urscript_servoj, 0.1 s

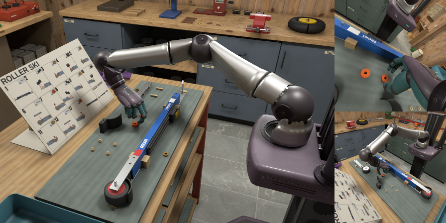R joints 25 77 65 48 -42 112 -144, 587 -18 56, 0 0 -100, -97 26 0, 38, tips 15 20 124, 24 73 125, 6 73 125, -10 40 66, -21 39 60. Torso joints 680. Base. Camera 176 784 676, 27 -79 -55, -94 -33 1
servoj([0.4313, 1.3401, 1.1427, 0.8360, -0.7409, 1.9614, -2.5136])
rq_move(153)
set_thumb([0.015, 0.020, 0.124])
set_index([0.024, 0.073, 0.125])
set_middle([0.006, 0.073, 0.125])
set_ring([-0.010, 0.040, 0.066])
set_little([-0.021, 0.039, 0.060])
set_torso([0.680])
set_base([0.000, 0.000, 0.0000])

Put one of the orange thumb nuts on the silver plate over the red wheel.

servoj([0.4345, 1.3466, 1.1393, 0.8428, -0.7441, 1.9510, -2.5149])
set_thumb([0.015, 0.019, 0.124])
set_index([0.024, 0.074, 0.125])
set_middle([0.006, 0.074, 0.125])
set_little([-0.021, 0.039, 0.059])
